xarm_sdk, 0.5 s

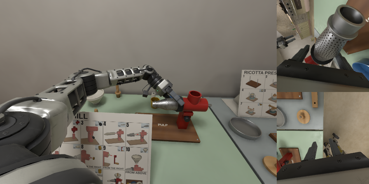R 459 -250 242, 0 0 -100, -62 -78 0, 41. L 526 183 167, 3 -86 -51, 56 44 -70, 87. Base. Head 41 34. Camera 107 58 500, 63 54 -56, 66 -75 0
right.set_servo_cartesian([459.5, -250.2, 242.3, 180.0, 0.0, -38.7])
right.set_gripper_position(314)
left.set_servo_cartesian([526.2, 182.7, 167.0, -126.1, 29.7, 162.3])
left.set_gripper_position(672)
base.move(0.0, 0.0, 0.0)
head.move(41.0, 33.9)

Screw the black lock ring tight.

right.set_servo_cartesian([459.5, -250.3, 242.5, 180.0, 0.0, -38.7])
left.set_servo_cartesian([526.2, 182.2, 167.3, -136.4, 35.3, 157.1])
left.set_gripper_position(533)
